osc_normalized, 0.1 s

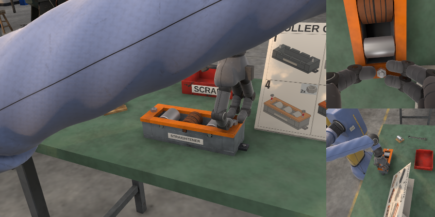R 678 -314 919, 0 0 -100, 99 11 0, 16, tips 0 -20 159, 15 19 160, -15 18 160. Base. Camera 63 -713 1306, 63 65 -42, 69 -72 -8

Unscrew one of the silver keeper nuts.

[0.002, -0.002, -0.003, 0.001, 0.001, 0.020, 0.86, 0.000, 0.022, 0.000, 0.000, -0.030, -0.003, 0.000, -0.028, -0.002, 0.000, 0.000, 0.000]
